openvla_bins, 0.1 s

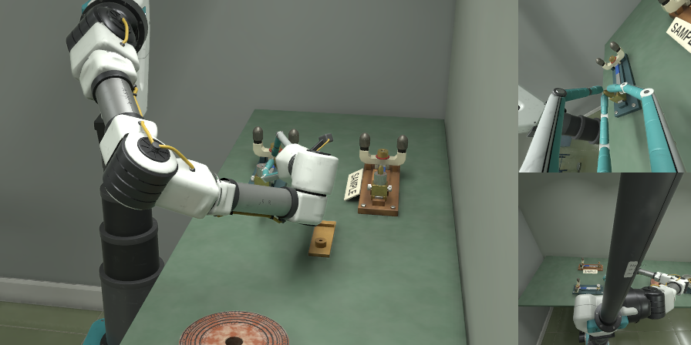R 38 -31 1752, -23 -10 97, 18 97 14, 10, tips 0 -10 198, 11 6 199, -10 6 199. Base. Camera 795, -1 -92 -40

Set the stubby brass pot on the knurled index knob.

124 127 136 133 126 133 0 128 128 128 128 128 128 128 128 128 128 128 128
